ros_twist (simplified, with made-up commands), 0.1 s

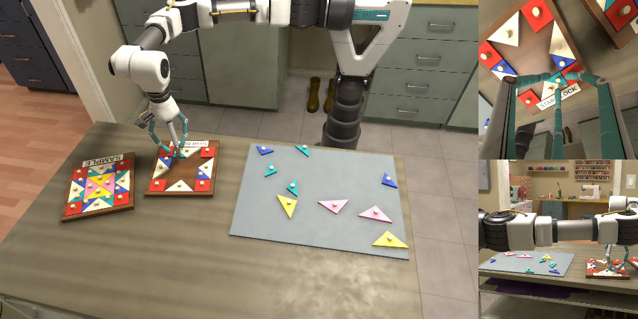R 504 -531 39, -1 0 -100, -79 -62 1, 35, tips 0 -24 199, 20 12 199, -21 12 199. Base. Camera 1143 -126 758, -65 -21 -73, -23 97 -7

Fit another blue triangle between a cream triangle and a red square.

twist: {linear: {x: -0.025, y: 0.077, z: 0.059}, angular: {x: 0.00, y: 0.00, z: 0.00}}
gripper: {position: 0.037}
thumb: {thumb_x: 0.000, thumb_y: 0.000, thumb_z: 0.000}
index: {index_x: 0.000, index_y: 0.000, index_z: 0.000}
middle: {middle_x: 0.000, middle_y: 0.000, middle_z: 0.000}
cmd_vel: {linear: {x: 0.000, y: 0.000}, angular: {z: 0.00}}
